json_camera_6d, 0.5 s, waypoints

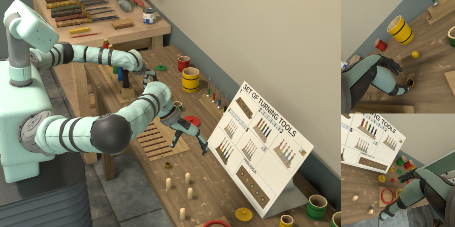R 55 105 1368, 0 81 58, 97 15 -21, 81, tips 13 -10 103, 18 89 104, 3 90 105. L -94 -118 2037, -1 82 57, -62 44 -65, 35, tips 13 -16 104, 20 -63 105, 5 -63 105. Base. Camera 1146, 0 -81 -58
{"right": {"position": [0.055, 0.105, 1.368], "rotation": [0.261, -0.563, 0.784, 0.965, 0.153, -0.211], "gripper": 0.081, "thumb": [0.013, -0.010, 0.103], "index": [0.018, 0.089, 0.104], "middle": [0.003, 0.090, 0.105]}, "left": {"position": [-0.094, -0.118, 2.037], "rotation": [0.785, 0.355, -0.507, -0.619, 0.442, -0.649], "gripper": 0.035, "thumb": [0.013, -0.016, 0.104], "index": [0.020, -0.063, 0.105], "middle": [0.005, -0.063, 0.105]}, "base": [0.000, 0.000, 0.000]}

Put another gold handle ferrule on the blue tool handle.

{"right": {"position": [0.055, 0.105, 1.368], "rotation": [0.261, -0.563, 0.784, 0.965, 0.153, -0.211], "gripper": 0.081, "thumb": [0.013, -0.010, 0.103], "index": [0.018, 0.089, 0.104], "middle": [0.003, 0.090, 0.105]}, "left": {"position": [-0.096, -0.084, 2.063], "rotation": [0.785, 0.359, -0.505, -0.620, 0.458, -0.638], "gripper": 0.035, "thumb": [0.013, -0.016, 0.105], "index": [0.020, -0.063, 0.105], "middle": [0.005, -0.063, 0.105]}, "base": [0.000, 0.000, 0.000]}
